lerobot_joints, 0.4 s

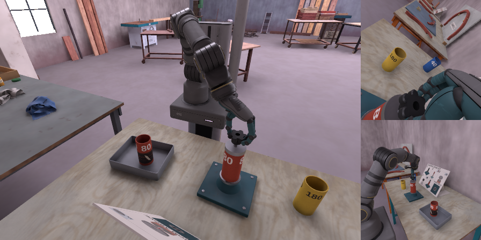R joints 11 29 46 85 4 45 -44, 489 276 219, 0 0 -100, 38 93 -1, 34, tips 13 15 105, 18 60 105, 3 64 105. Torso joints 518. Base. Camera 922 304 532, -77 -35 -54, -41 91 -1
{"j1.pos": 11.0, "j2.pos": 28.8, "j3.pos": 46.3, "j4.pos": 85.2, "j5.pos": 4.3, "j6.pos": 45.2, "j7.pos": -43.8, "grip.pos": 42, "thumb_x.pos": 13.2, "thumb_y.pos": 15.3, "thumb_z.pos": 104.5, "index_x.pos": 17.6, "index_y.pos": 59.9, "index_z.pos": 105.0, "middle_x.pos": 2.6, "middle_y.pos": 64.0, "middle_z.pos": 105.4, "t1.pos": 518.4, "forward.pos": 0.0, "left.pos": 0.0, "turn_left.pos": 0.0}

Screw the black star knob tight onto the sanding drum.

{"j1.pos": 11.2, "j2.pos": 29.3, "j3.pos": 46.2, "j4.pos": 86.2, "j5.pos": 4.3, "j6.pos": 43.9, "j7.pos": -44.3, "grip.pos": 24, "thumb_x.pos": 15.0, "thumb_y.pos": 39.6, "thumb_z.pos": 98.3, "index_x.pos": 17.4, "index_y.pos": 45.2, "index_z.pos": 101.1, "middle_x.pos": 3.2, "middle_y.pos": 54.4, "middle_z.pos": 103.1, "t1.pos": 518.5, "forward.pos": 0.1, "left.pos": -0.1, "turn_left.pos": 0.0}
